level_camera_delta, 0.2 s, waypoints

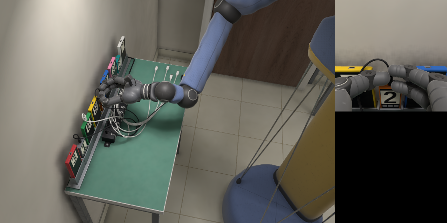R -222 943 814, -95 25 19, 21 6 98, 0, tips 0 -13 159, 15 4 159, -15 11 161. Base. Camera 1889, 3 79 61, 100 -4 0

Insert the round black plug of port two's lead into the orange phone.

R496502502500499499500t500509495i500494497m500493496 B500500500
